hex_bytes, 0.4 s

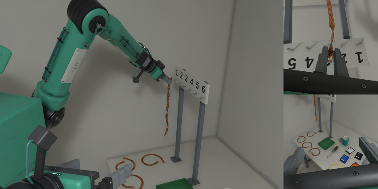R -80 317 389, 44 30 85, 90 -21 -39, 110. L 128 411 1147, 68 64 34, -26 -23 94, 12. Camera 1708, 0 39 92, 100 -1 0

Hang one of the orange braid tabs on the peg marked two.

80080080080080080000080E848854800800800FFF
